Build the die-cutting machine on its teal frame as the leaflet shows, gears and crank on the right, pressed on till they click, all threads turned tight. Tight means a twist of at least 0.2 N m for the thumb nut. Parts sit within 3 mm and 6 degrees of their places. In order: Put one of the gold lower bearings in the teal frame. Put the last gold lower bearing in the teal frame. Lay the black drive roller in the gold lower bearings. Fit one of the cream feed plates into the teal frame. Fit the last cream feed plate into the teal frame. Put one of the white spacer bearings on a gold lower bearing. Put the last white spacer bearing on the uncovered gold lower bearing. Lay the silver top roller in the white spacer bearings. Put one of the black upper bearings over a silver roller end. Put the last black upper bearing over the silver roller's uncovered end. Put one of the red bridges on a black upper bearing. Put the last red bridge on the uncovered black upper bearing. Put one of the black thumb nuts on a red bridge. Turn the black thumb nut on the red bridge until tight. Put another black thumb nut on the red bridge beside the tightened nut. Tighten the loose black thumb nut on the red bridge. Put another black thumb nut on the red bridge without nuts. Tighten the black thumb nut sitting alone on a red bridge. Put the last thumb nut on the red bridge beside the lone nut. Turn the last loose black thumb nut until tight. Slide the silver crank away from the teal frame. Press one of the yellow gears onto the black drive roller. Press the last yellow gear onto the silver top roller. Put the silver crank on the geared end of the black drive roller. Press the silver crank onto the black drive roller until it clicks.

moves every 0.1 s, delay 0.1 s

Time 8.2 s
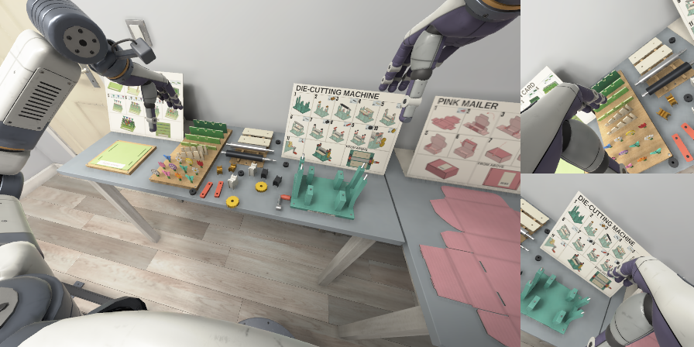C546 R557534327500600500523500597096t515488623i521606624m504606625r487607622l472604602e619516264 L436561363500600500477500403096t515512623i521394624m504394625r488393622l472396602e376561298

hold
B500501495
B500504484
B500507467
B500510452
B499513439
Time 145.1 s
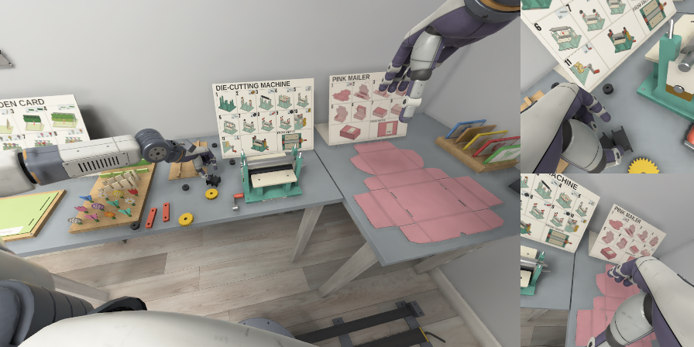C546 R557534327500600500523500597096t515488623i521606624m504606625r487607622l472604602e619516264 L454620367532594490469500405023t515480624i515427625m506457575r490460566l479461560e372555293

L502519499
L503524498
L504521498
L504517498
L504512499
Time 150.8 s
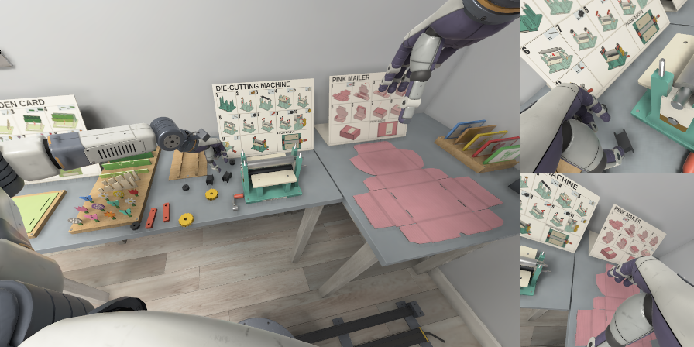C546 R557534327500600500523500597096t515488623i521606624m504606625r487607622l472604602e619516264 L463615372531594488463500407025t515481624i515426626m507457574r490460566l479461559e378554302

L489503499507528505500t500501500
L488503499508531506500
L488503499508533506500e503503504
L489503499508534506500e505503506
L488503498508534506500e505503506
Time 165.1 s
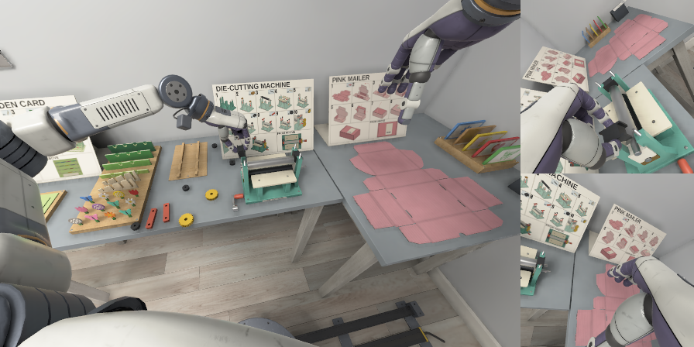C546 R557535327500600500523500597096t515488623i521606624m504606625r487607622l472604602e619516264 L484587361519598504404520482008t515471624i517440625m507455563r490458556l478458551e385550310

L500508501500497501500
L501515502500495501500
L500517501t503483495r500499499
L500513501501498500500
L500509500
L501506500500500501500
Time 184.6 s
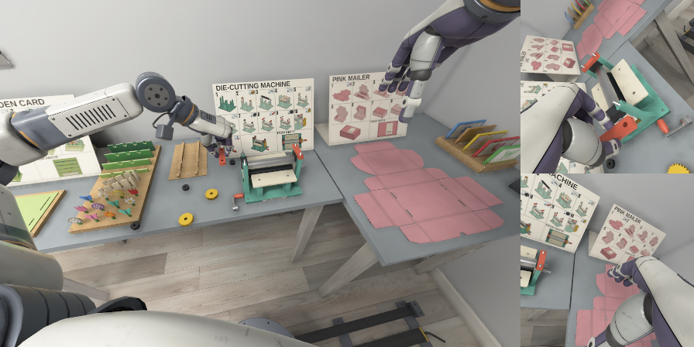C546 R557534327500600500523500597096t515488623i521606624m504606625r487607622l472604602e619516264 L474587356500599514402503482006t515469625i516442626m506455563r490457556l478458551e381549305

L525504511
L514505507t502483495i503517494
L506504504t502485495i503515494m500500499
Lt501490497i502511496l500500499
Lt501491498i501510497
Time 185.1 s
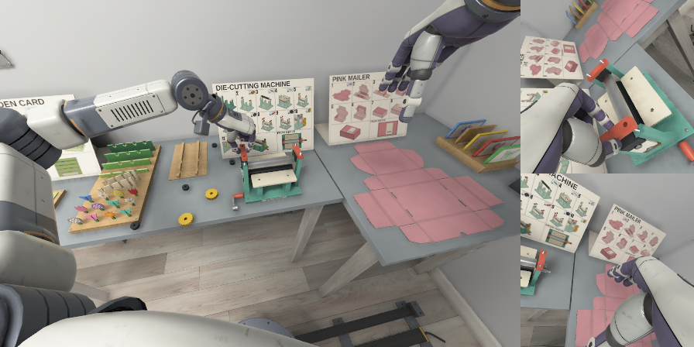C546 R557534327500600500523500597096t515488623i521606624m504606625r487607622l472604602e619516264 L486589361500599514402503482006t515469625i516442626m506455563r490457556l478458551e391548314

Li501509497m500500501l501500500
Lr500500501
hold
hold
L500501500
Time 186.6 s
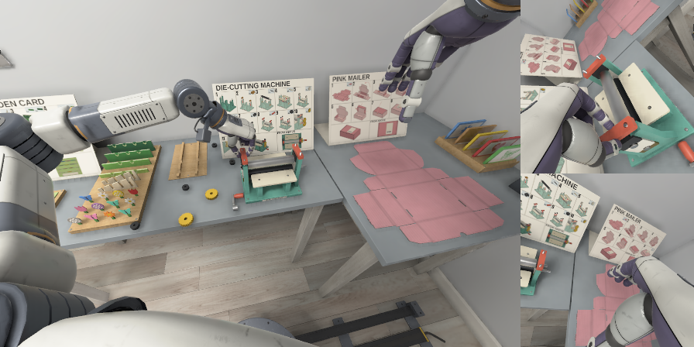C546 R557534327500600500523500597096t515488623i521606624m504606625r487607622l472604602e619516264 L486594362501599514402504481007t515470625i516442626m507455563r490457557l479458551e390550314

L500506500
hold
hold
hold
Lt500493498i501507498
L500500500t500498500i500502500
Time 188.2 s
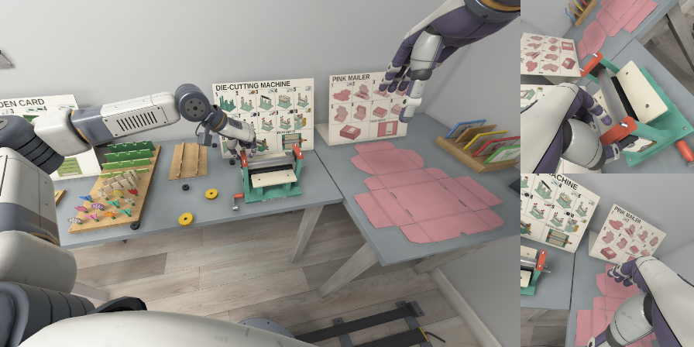C546 R557534327500600500523500597096t515488623i521606624m504606625r487607622l472604602e619516264 L486596362501599514402504481014t515474624i515433625m507457572r490460564l478461557e390551314

L500484500
L500482500r500499501l500500502
L500484500
L500491500r500500501l501500501
L500497500
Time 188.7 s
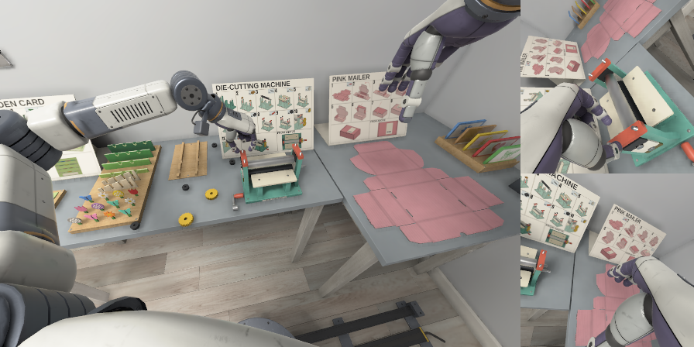C546 R557534327500600500523500597096t515488623i521606624m504606625r487607622l472604602e619516264 L486588362501599514402504481014t515473624i515433625m507457574r490460565l478461559e390549314

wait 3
Lt500505501i500494501m499500506
Lt500517502i500480502m498493525
Lt500530501i506469501m497469545
Lt500532498i506473498m498451542
Lt501522496i507482496m499450522
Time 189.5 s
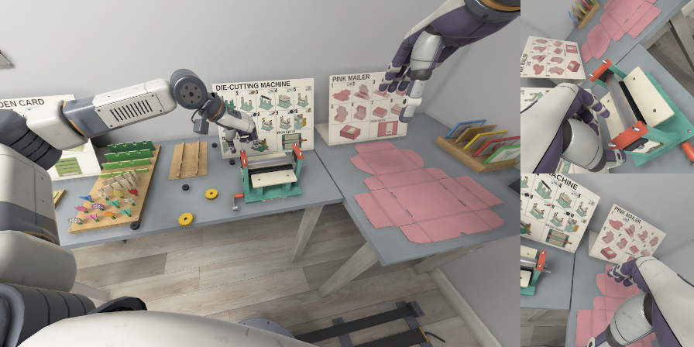C546 R557534327500600500523500597096t515488623i521606624m504606625r487607622l472604602e619516264 L486588362501599514402504481046t515491627i516412628m504449603r490460566l479461559e390549314

Lm503469504
Lt500504499m503483500
Li501496499
hold
hold
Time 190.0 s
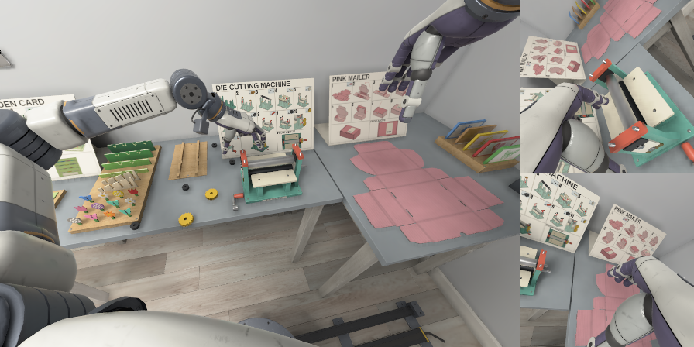C546 R557534327500600500523500597096t515488623i521606624m504606625r487607622l472604602e619516264 L486588362501599514402504481096t515513623i523397625m506394625r490460566l479461559e390549314

L489500500t500493502i500508501m500507500e492497493
L478501500499500500500t500488502i500511501m500512500
L465501501498500500500t500487501i500513500m500511500
L457502500496500500500t500489500i501510500m500512500
L450502501496499500500t500491500i501511500m500512500
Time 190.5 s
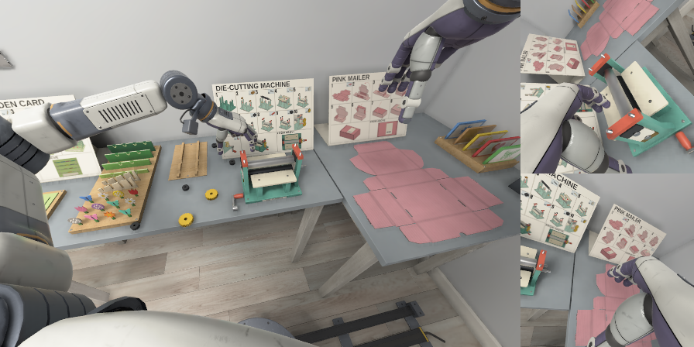C546 R557534327500600500523500597096t515488623i521606624m504606625r487607622l472604602e619516264 L478589362501599513402503481081t515501625i523407626m506405625r490460566l479461559e385549310

L447504501496499501500t500490500i500512500m500512500
L445505501496499501500t500490500i500511500m500512500
L446508501496500500500t500491500i500505500m500505500
L448518500496500500500t500502500i500501500m500501500
L453527501496500501500t500497499i500504499m500503499r500500499
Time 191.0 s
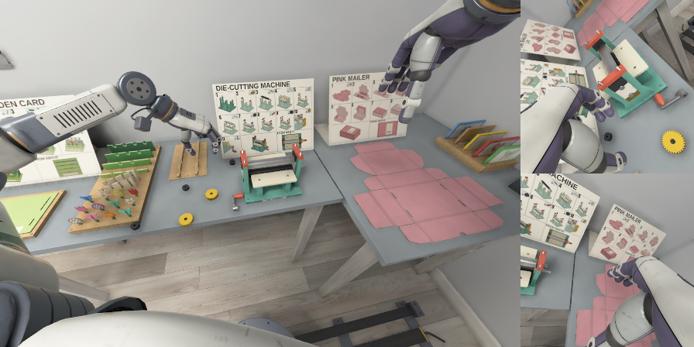C546 R557534327500600500523500597096t515488623i521606624m504606625r487607622l472604602e619516264 L452591362501600507402502479049t515486625i524423626m506422626r490460566l479461559e374552296

L462537501497500501500i500501500m500503500r499500500
L470543501498500500500t500495500m500502500
L477543500498500500500t500495500i500502500m500503500e495503493
L481539500t500499500i500499500m500499500
L485531501499499501500i500499500m500499500
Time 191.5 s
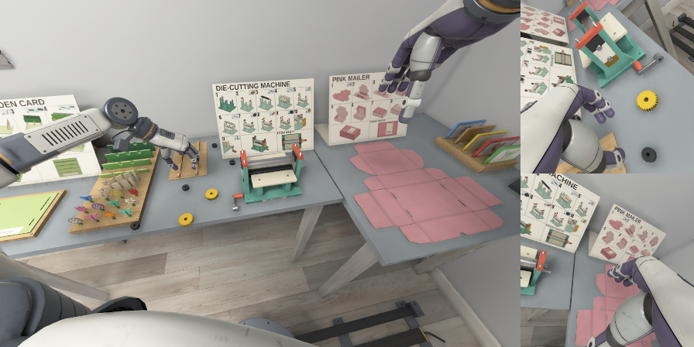C546 R557534327500600500523500597096t515488623i521606624m504606625r487607622l472604602e619516264 L434609362501600501402501479043t515482624i524425625m506425625r490460566l479461559e370555289

L488526499
L491518500
L494513500
L497507500500500500500
hold
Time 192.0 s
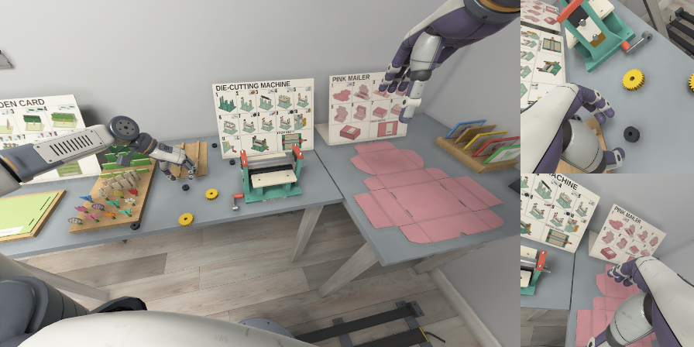C546 R557534327500600500523500597096t515488623i521606624m504606625r487607622l472604602e619516264 L428621362500600500402500479044t515482624i524424625m506424625r490460566l479461559e370557288

hold
hold
L501507496t500495500i500505500m500505500
L502515493
L502520492i500505500m500505500
L502519495t500496500i500505500m500505500
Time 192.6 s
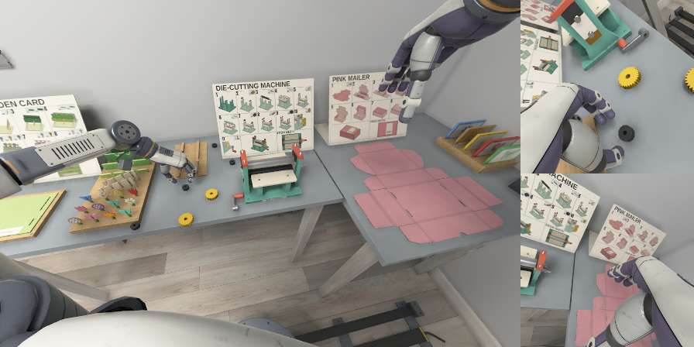C546 R557534327500600500523500597096t515488623i521606624m504606625r487607622l472604602e619516264 L428624361500600500402500479036t515479624i524428625m506428625r490460566l479461559e369557288

L501516496i500505500m500505500
L501512498t500497500i500505500m500505500
Lt500496500i500505500m500505500
L500502500t500496500i500505500m500505500
Lt500496500i500505500m500505500
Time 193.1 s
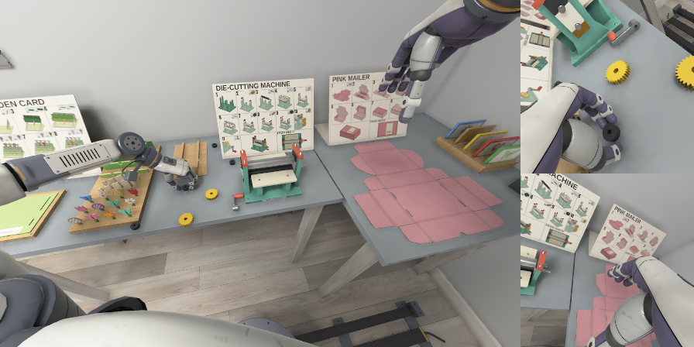C546 R557534327500600500523500597096t515488623i521606624m504606625r487607622l472604602e619516264 L428631359500600500402500479024t515474624i524435626m506435625r490460566l479461559e369559288

Lt500496500i500506500m500505500
Lt500501500i500506500m500500499
Lt500496499i499502499m500502499
Lt500490497i499502498m500504498r500499498l500500498
L500498500r501500497
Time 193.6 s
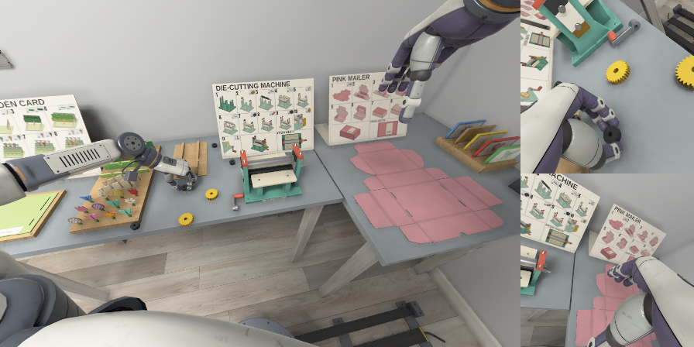C546 R557534327500600500523500597096t515488623i521606624m504606625r487607622l472604602e619516264 L428631359500600500402500479019t515474625i524441626m506438625r490460566l479461559e369559288

L501488500t501491498l501500497
L503474501i499503499r500500497
L514460501500498500500i499504499m499505498r500500497l501499498
L526451501499495500500r500500497l500500498
L538448502499493500500r500500497l500500498
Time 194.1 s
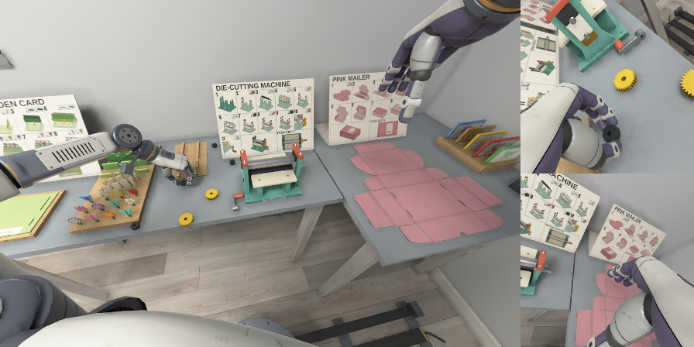C546 R557534327500600500523500597096t515488623i521606624m504606625r487607622l472604602e619516264 L430622359500600501403500478018t515471624i524440625m506438625r490460562l479460556e369557287

L544448503500492500500t501491498m500505498l500500498e507490515
L547450503500491500500r500499497l500499498e510489520
L548452502500491500500l500499498e515487523
L554459503500490500500l500499498e520488530
L559469503500489500500t500490498r499499499e525488534
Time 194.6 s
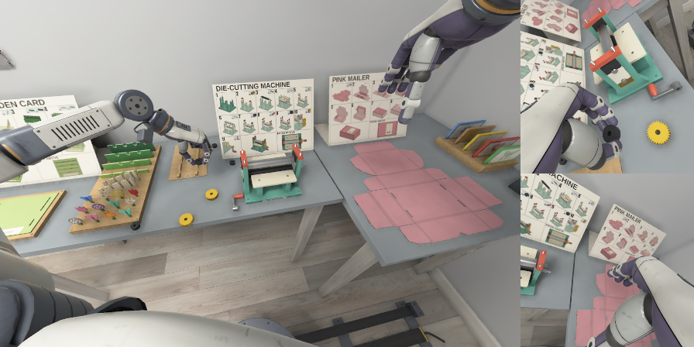C546 R557534327500600500523500597096t515488623i521606624m504606625r487607622l472604602e619516264 L452597360500600500407500464017t516471624i524440625m506439625r491459558l479459552e373552295

L565482504500488499500l500499499e532488538
L568492504500487499500i499505499r499499499e537488539
L569499503500487499500t500489497m500506498r500498499e544489540
L569500503500487500500e547490538
L569501503500487500500e554491537
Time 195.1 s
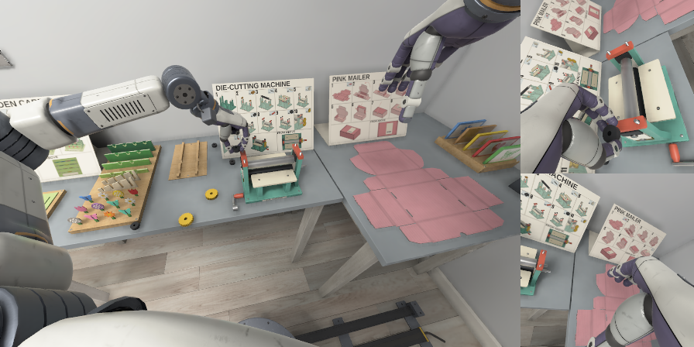C546 R557534327500600500523500597096t515488623i521606624m504606625r487607622l472604602e619516264 L484588362500600500416500446017t515471624i523440626m506439625r490458556l478458551e390546313

L569502504500486500500e558490533
L568503504501487499500e563492529
L565504504501488499500e562493523
L554504503500489500500
L540502502500492500500
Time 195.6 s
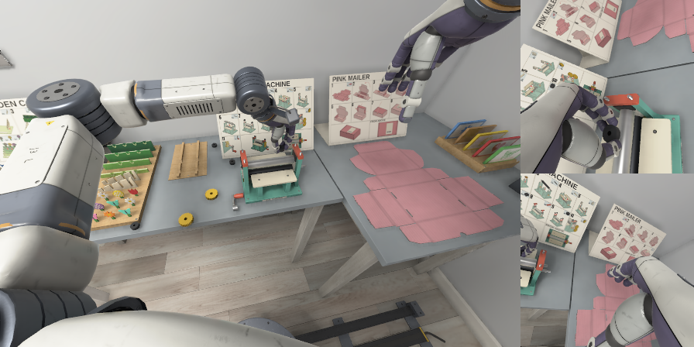C546 R557534327500600500523500597096t515488623i521606624m504606625r487607622l472604602e618516264 L519589364500600500430500429017t515471624i523440626m506438625r490457556l478458551e420541329

L527502501501494500500
L517501501
L508501501500498499500
L502500500500499499500
hold
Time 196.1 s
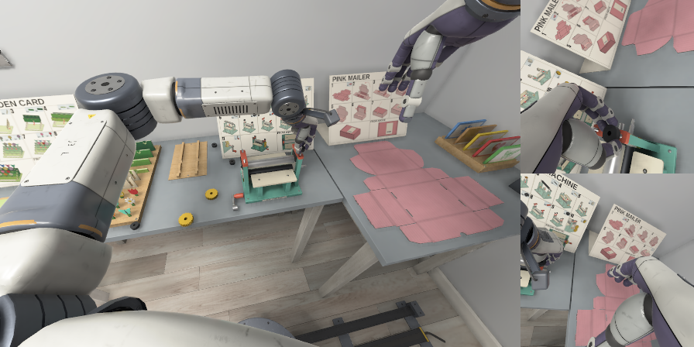C546 R557534327500600500523500597096t515488623i521606624m504606625r487607622l472604602e618516264 L532589364500600500437500423017t515471624i523440626m506438625r490457556l478458551e434541332

hold
hold
hold
L500501500
L501503500502500500500
L501505499
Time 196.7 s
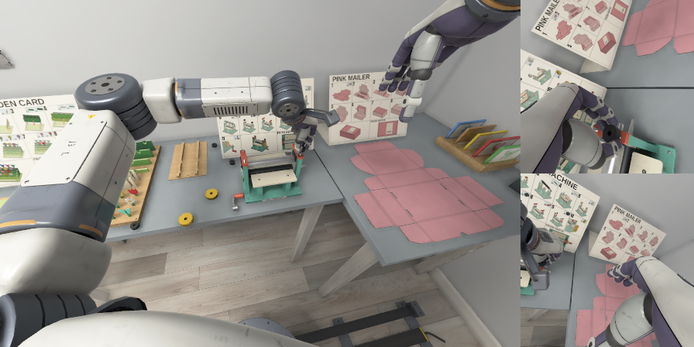C546 R557534327500600500523500597096t515488623i521606624m504606625r487607622l472604602e619516264 L532590364500600500437501422017t515471624i523440626m506438625r490457556l478458551e433541332

L500505499
L500505500
L500506500
L500506500
L500506500
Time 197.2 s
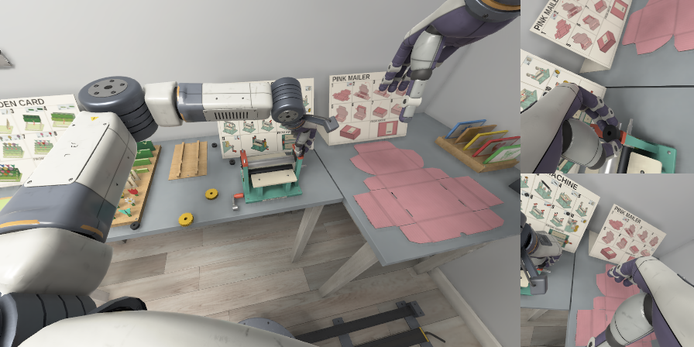C546 R557534327500600500523500597096t515488623i521606624m504606625r487607622l472604602e619516264 L532592364500600502437502422017t515471624i523440626m506438625r490457556l478458551e434542332

hold
L500500500
hold
Lm500507497
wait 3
L500500499t501491497i500504498m499506497
Lt500496499i500502499m500503499
Lt500501500i500499500m500499500
Lt500503500i499497500m500498500
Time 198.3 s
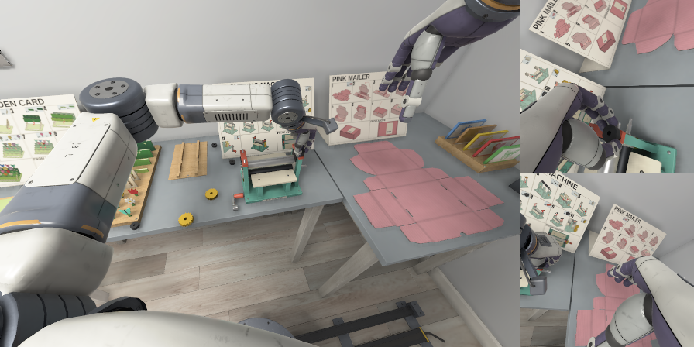C546 R557534327500600500523500597096t515488623i521606624m504606625r487607622l472604602e619516264 L532593364500600502437502422018t515471624i524440625m506438625r490457556l478458551e434543332

Lt500504500i499495500m500496500
hold
Lt500501500
Lt500499500i501497500m500498500r500502504l500502504
Lr500501504l500501503
L491500507499500500500r500502506l501502505
